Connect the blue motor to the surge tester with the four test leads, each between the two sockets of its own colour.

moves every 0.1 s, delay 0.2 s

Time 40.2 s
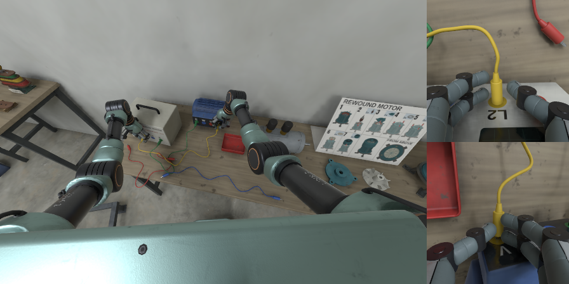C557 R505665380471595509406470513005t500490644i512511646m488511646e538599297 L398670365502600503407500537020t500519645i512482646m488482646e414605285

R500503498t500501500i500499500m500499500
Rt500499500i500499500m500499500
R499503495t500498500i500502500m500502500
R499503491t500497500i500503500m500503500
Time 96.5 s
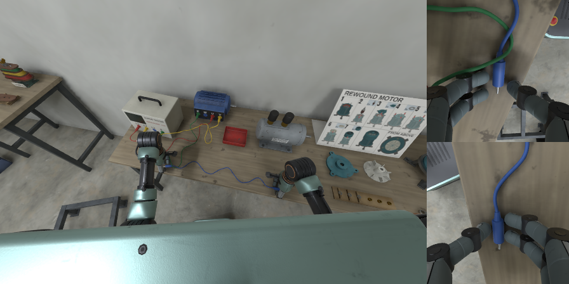C557 R572675295503600499529500596014t500484645i512515646m488514647e586620218 L435675326497600500503500400021t500519645i512482646m488482646e440628247

Rt500499500m500499500 L508499500
Rt500503499i500499500m500497499
Rt500510496i500496498m500494497
Rt500516494i500492497m500490496
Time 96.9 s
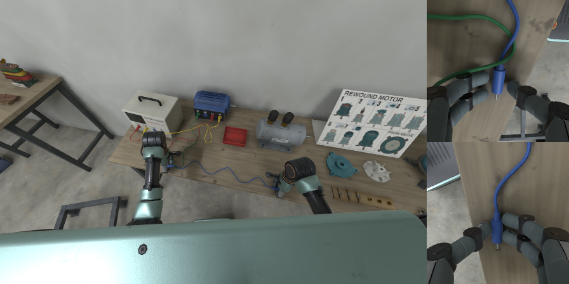C557 R572675295503600499529500596011t500484646i512513646m488512647e586620218 L439675326496600500503500400021t500519645i512482646m488482646e445627248

Rt500516493i500491496m500489495
Ri500490496 L503499499
Rm500488495 L505499499
Rt500514494 L506499499
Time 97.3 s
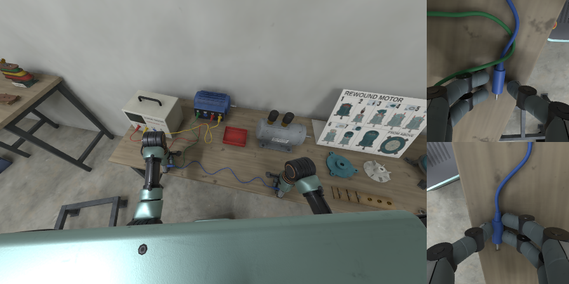C557 R572675295503600499529500596008t500487645i512513646m488511646e586620218 L439675326497600500503500400021t500519645i512482646m488482646e445627248

L506499500
hold
hold
L500500499
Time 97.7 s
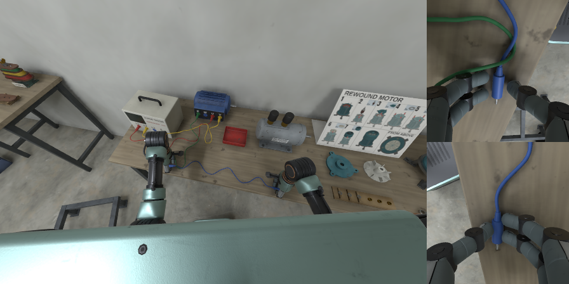C557 R572675295503600499529500596008t500487645i512513646m488511646e586620218 L442675326497600500503500400021t500519645i512482646m488482646e448627248

hold
hold
Li500501501
L501499499
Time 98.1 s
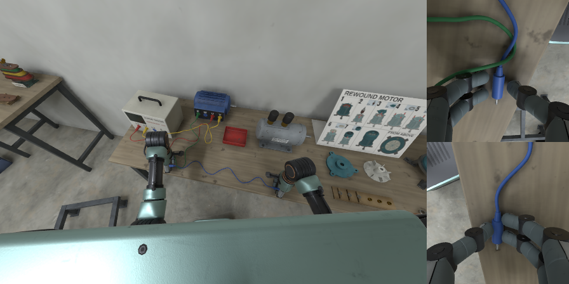C557 R572675295503600499529500596008t500487645i512513646m488511646e586620218 L442675326497600500503500400021t500519645i512482646m488482646e448627248

L503500499
L503501499t500495500i500506500m500505500
hold
L500502499t500495500i500506500m500505500
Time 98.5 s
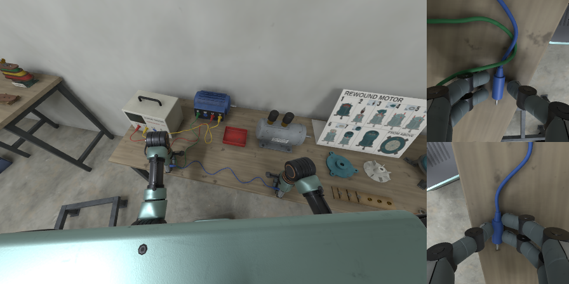C557 R572675295503600499529500596008t500487645i512513646m488511646e586620218 L443675326497600500503500400020t500519645i512483647m488482646e448627248

Lt500495500i500506500m500505500
Lt500499500i500506500m500505500
Lt500499500i500502500m500501500
Lt500492497i500507497m500505498
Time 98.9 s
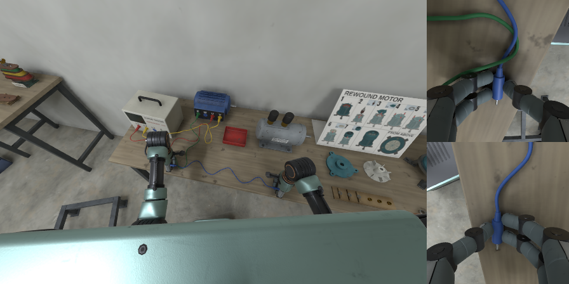C557 R572675295503600499529500596008t500487645i512513646m488511646e586620218 L443675327497600501503501400011t500515646i512487647m488486647e449627248

R500496499 L500498497499500499500t500486494i500511495m500509496
R500488499 L499489497499500497500t500483493i500513495m500512495
R500479499 L496479495t500484493i500513495
R499473499 L490473489500500501500
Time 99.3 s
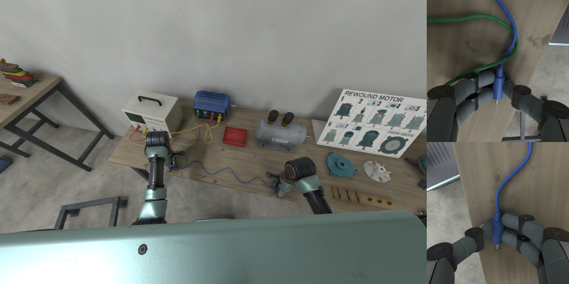C557 R572674295503600499529500596008t500487645i512513646m488511646e586620218 L443674326498600500503500400008t500513645i512488647m488488647e448627247

R500475499 L487476485500500502500
R500483499 L488484485500500502500
R499491499 L491492489
R499496500 L495496495
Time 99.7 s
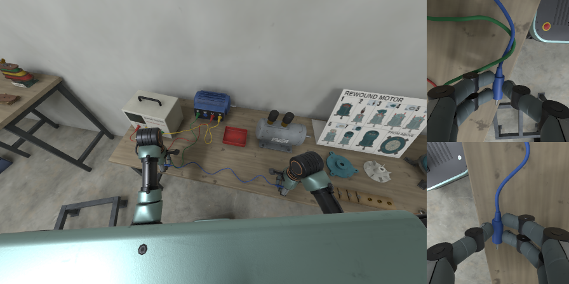C557 R572664295504600499529500596008t500487645i512513646m488511646e592618220 L439664322497600500503500400007t500513645i512488647m488488647e446627246

hold
R500499499
L500500499
hold
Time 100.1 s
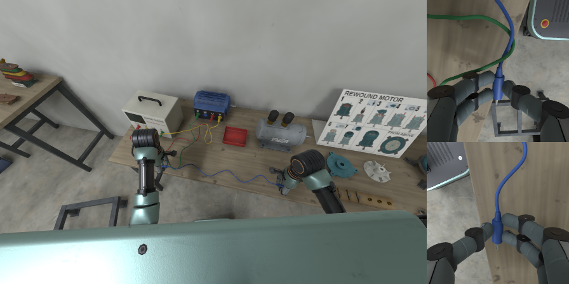C557 R572663295503600499529500596008t500487645i512513646m488511646e593617221 L437663320497600500503500400007t500513645i512488647m488488647e444628244

hold
B501501500
B505508500
B512520500
B520533500
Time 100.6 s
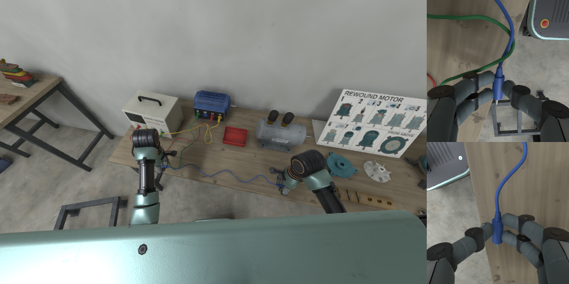C557 R572663295503600499529500596008t500487645i512513646m488511646e594617221 L437663320497600500503500400007t500513645i512488647m488488647e444628244

B526543500
B528546501
B525541501
B519531500
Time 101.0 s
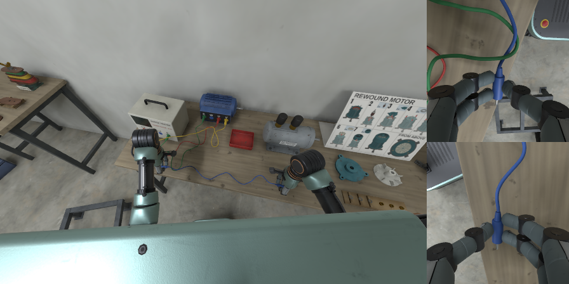C557 R571663295503600499529500596008t500487645i512513646m488511646e591617222 L436663320497600500503500400007t500513645i512488647m488488647e442628245

B511518500
hold
hold
hold
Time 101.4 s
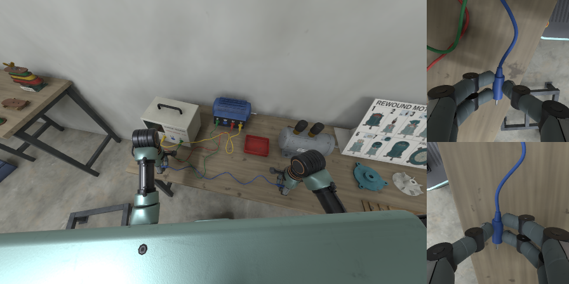C557 R573663294504600499529500596008t500487645i512513646m488511646e596617219 L438664319497600500503500400007t500513645i512488647m488488647e446628243

hold
hold
hold
hold
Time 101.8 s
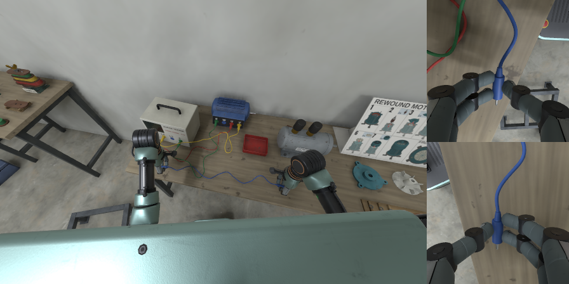C557 R571663295503600499529500596008t500487645i512513646m488511646e593617221 L437663320497600500503500400007t500513645i512488647m488488647e444628245

hold
hold
hold
R495493507500496509500 L499494502503504500500
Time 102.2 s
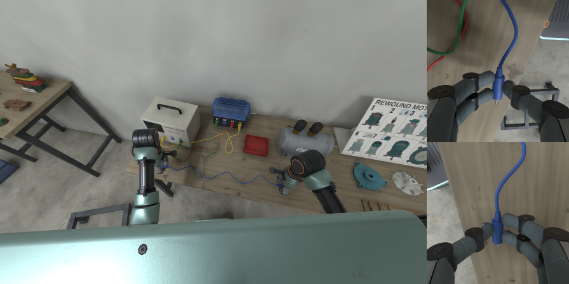C557 R572663295503600499529500596008t500487645i512513646m488511646e594617221 L437663320497600500503500400007t500513645i512488647m488488647e444628244

R489486515501491518500 L499489505506510501500
R480481527502484516500 L501488509505518501500
R470480538505478510500 L501489513503525501500
R462485545507475507500 L499493517500529501500
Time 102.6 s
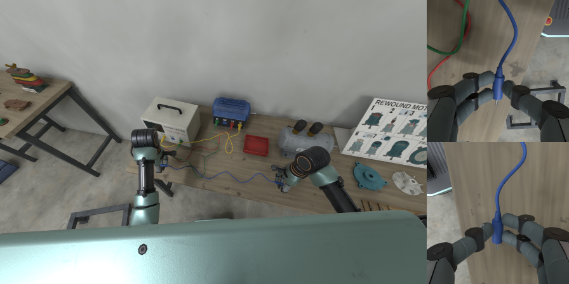C557 R569660298491600499522503597008t500487645i512513646m488511646e603612225 L437661321496600504496504400007t500513645i512488647m488488647e445628243

R459492547508474506500 L498498518499530502500
R460497547508474506500 L499500518498530502500
R462498546509474505500 L500499517498530501500
R461499547509473501500 L501498517498531501500
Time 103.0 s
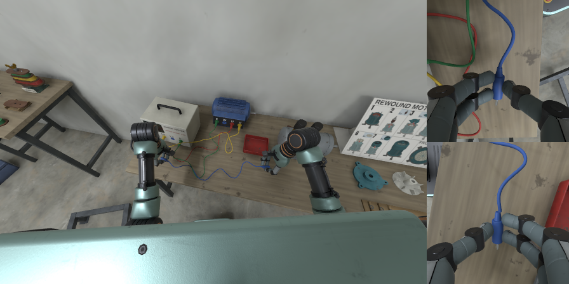C557 R555655317478597502487494599008t500487645i512513646m488511646e582624242 L438658328497600507456505410007t500513645i512488647m488488647e445627249

R460499547510474497500 L500499517498530501500
R460498547510474496500 L499499517498530500500
R461498547509473496500 L499499517499530500500
R461499547508473496500 L501499517500530500500
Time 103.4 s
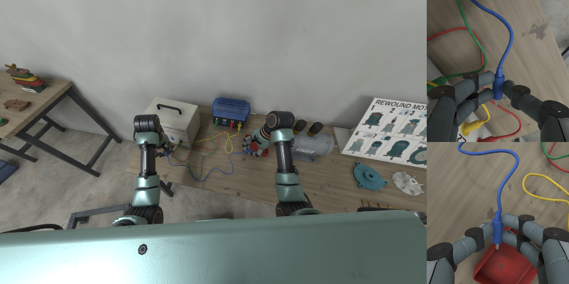C557 R538655338474596505451482585008t500487645i512513646m488511646e556626260 L438658336498600505421501438007t500513645i512488647m488488647e443625257

R461499547508473496500t500513494i500489495 L501499517500531500500
R466500541507474496500 L500500515500530500500
R470502536506474496500 L500502513500530500500
R479508525505476496500 L500508508501528500500
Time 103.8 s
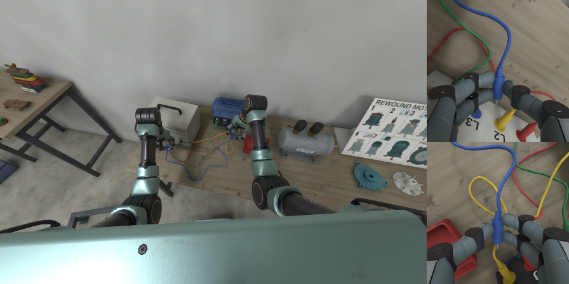C557 R521655359478597506420478556008t500487645i512512646m488511646e540616278 L438658343499600504402500479007t500513645i512488647m488488647e442622265

R488513515504479496500 L500512505501524500500
R495512505503486494500 L501512501500515500500
R498507501502493491500 L501507500500508500500
R500503499501498494500
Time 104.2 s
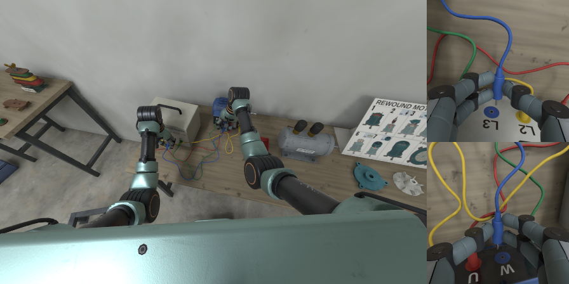C557 R512658371482598505405481523008t500487645i512512646m488511646e535606289 L438662348501600504402500519007t500513645i512488647m488488647e440621267

L500501498
hold
L501499499
hold
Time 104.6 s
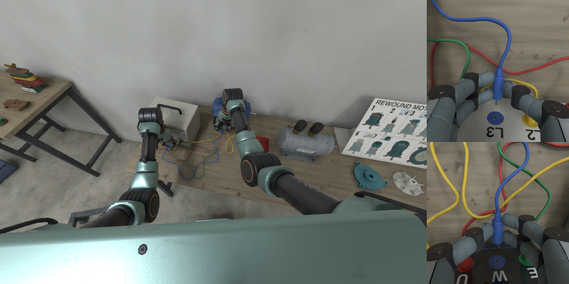C557 R511660371490599505402489516008t500487645i512512646m488511646e533605290 L438664348502600504404501526007t500513645i512488647m488488647e440621268

hold
hold
R502499499
hold
hold
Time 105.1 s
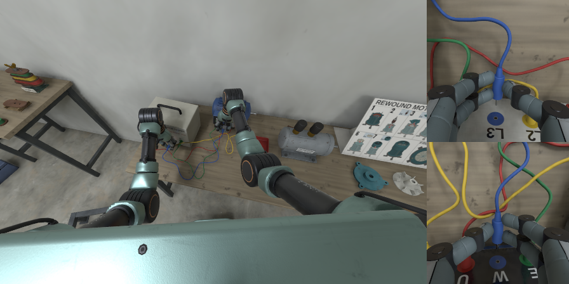C557 R511660371490599505402489517008t500487645i512512646m488511646e533605290 L438664348501600504403500526007t500513645i512488647m488488647e440621267

hold
R500499501500500499500 L501499502
R501499505500499499500 L502499506
R501499507 L502499508
R501499507499499500500 L502498508500501501500
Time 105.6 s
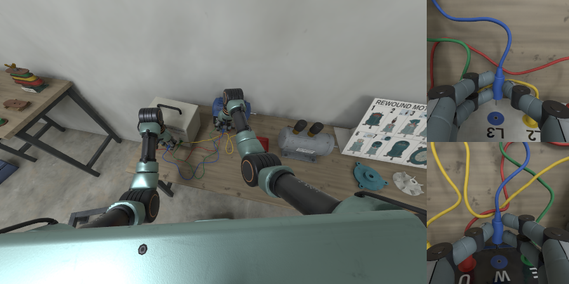C557 R512661372490599505402490517008t500487645i512512646m488511646e533605291 L438664349501600504403500526007t500513645i512488647m488488647e440621268

R501499506 L502499506
R502498506500499500500 L502499506
R502498505 L502499506
R502498505 L503498506
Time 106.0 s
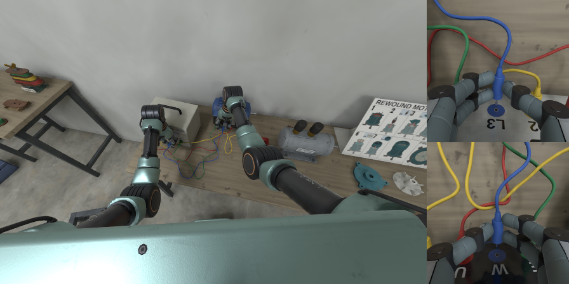C557 R512661375491599504402490515008t500487645i512512646m488511646e534601294 L439664352501600503404500527007t500513645i512488647m488488647e441619271

R502499507 L503498507
R502498507501500500500 L503498508
R502498505
hold
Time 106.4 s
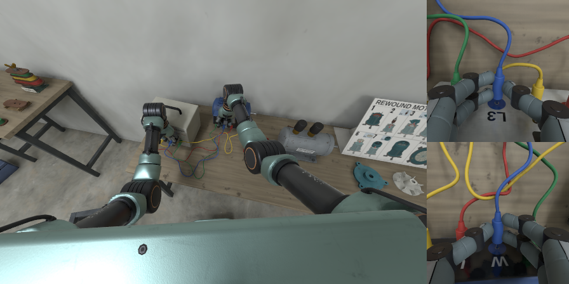C557 R513661378491599504402490515008t500487645i512512646m488511646e535597298 L440664355501600503404500527007t500513645i512488647m488488647e441617274

hold
hold
R501499500t500507497i500495498m500494498 L501498501t500487494i500511495m500510496
R500499498500500500500t500499500i500499500m500499500 L500499499t500494497i500505498m500504498
R500500497t500499500i500501500m500501500 L499500497500503500500t500502499i500497499m500498499
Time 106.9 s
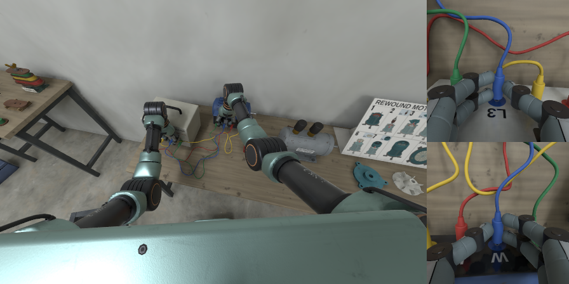C557 R513660380491599504402490515008t500487645i512512646m488511646e535596300 L441664356501600503404500527007t500513645i512488647m488488647e442617276

R500501495t500498500i500503500m500503500 L499500495500506500500t500505500i500495500m500496500
R500503494t500498500 L499501493500507500500t500505500i500495500m500495500
R499503495t500503499i500498500m500496499 L498502493500507500500t500502500i500499500m500503500
R500502497t500513495i500491497m500488496 L499502496m500504500
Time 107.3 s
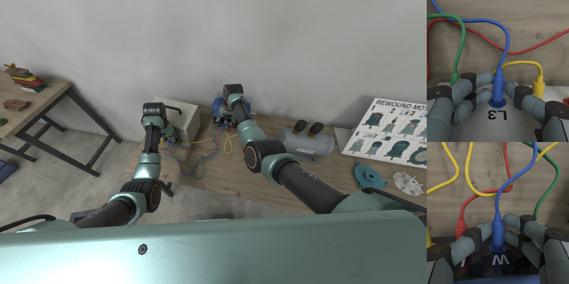C557 R513661378491599504402490515013t500485645i512515646m488514647e535597298 L440664355501600503405500532014t500516645i512486646m488485646e441617274

Rt500520491i500485495m500483493 Lt500501500i500500501
R501500499t500521490i500485494m500481492 L500500500t500501500i500500501m500504500
Rt500520490i500486494 L500499501t500497499i500503499m500502499
R501498501 L501498502501501500500t500487495i500510496m500509496
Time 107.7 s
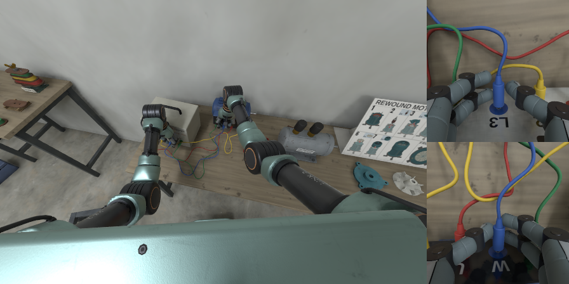C557 R512662378491599504402490515006t500488644i512511645m488512646e535598297 L440665354501600503407500537015t500518645i512484647m488487646e441618273

R502497504i500486494 L501497504t500479491i500516493m500515493
R503496510502500500500 L502497508501500500500t500479490i500516493m500517492
R504495514 L504496513502499499500
R505495517503500500500 L505496516m500518492
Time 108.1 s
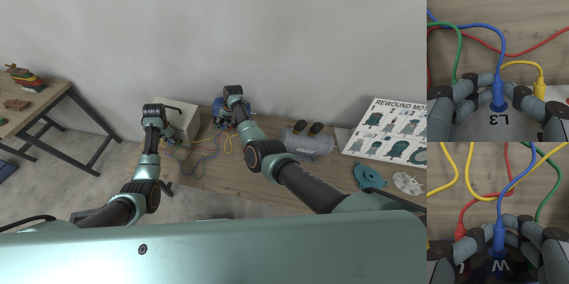C557 R513662379491600504402490514006t500489644i512511645m488512646e535597299 L440665355501600503407500538007t500513643i512489645m488488646e441618274

R505494519 L505495518503500500500i500515494
R505494518
L504494512
R502494507502501500500 L502496506501500500500
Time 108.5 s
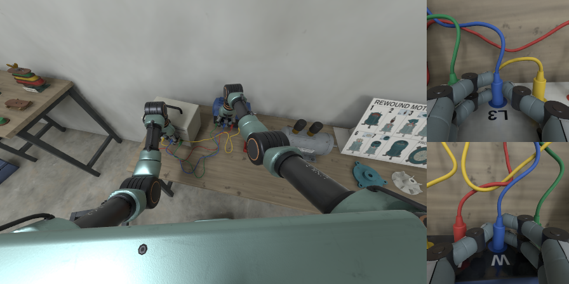C557 R514662382491600504401491514006t500488644i512511645m488512646e537593304 L441665359501600504407500537007t500512643i512488645m488488646e441616279

R501496501501501500500 L500498499
R501497497 L499499496500500500500
R500498496500500500500 L499499494
R500498496
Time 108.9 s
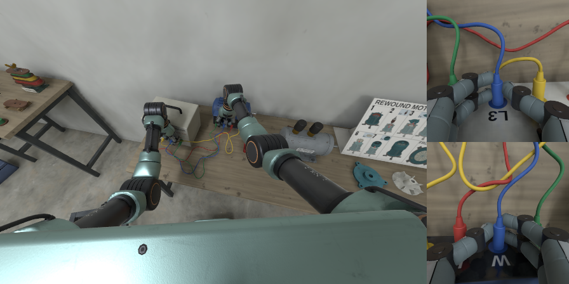C557 R513662380491600504402490514006t500489644i512511645m488512647e536594301 L440665357502600504407500538007t500512643i512489646m488488646e441616276

Lt500484492i500513494m500517493
Lt500482491i500515493m500518492
hold
hold
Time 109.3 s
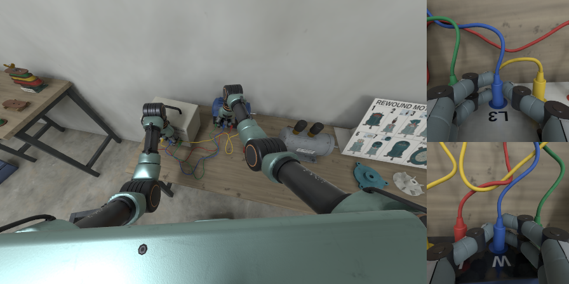C557 R513662379491600504401491514005t500489644i512511645m488512647e535596298 L440665355502600504407500538007t500512644i512489645m488488646e441617273

R500498497t500513493i500491496m500487494 L500499497t500487495i500510496m500513495
R501499498t500501499i500500499m500498498 L500499499t500498499i500500499m500502498
Rt500493501i500506501m500505500 L500499499t500506501i500494501m500495500
R500497498t500492502i500507502m500506500 L500497499t500507501i500493501m500494500
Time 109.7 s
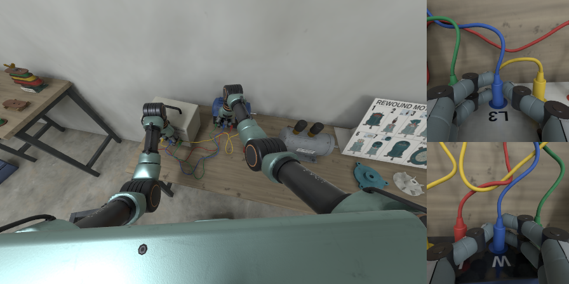C557 R513662379491600504401491514006t500489644i512511645m488512647e535596298 L440665356502600504407500538007t500513644i512489645m488488646e441617274

R500489499t500492501i500507501m500506500 L501491500t500507501i500493501m500494500
R501480499t500496501i500503501m500503500 L501483500t500503501i500494501m500497500
R503469497501501501500t500499500i500501500m500501500 L500473498502499500500i500497501
R507461493503501502500t500501500 L499466495504499499500i500501500
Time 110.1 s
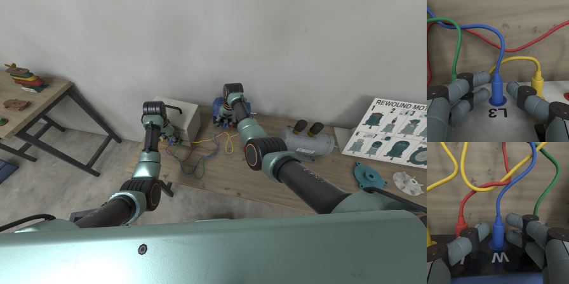C557 R513659379491600504402491514021t500480645i512518647m488518646e535596299 L440663356501600504407500538020t500520645i512482646m488482646e441617275

R513462487505502503500 L497468490507498497500t500499500
R519468482507503504500 L495473487510497496500
R522471480507504505500t500496500i500503500m500503500 L495477486512497495500t500504500i500497500m500496500
R525468478509505506500t500490500i500510500m500509500 L494476484515497495500t500510500i500490500m500490500
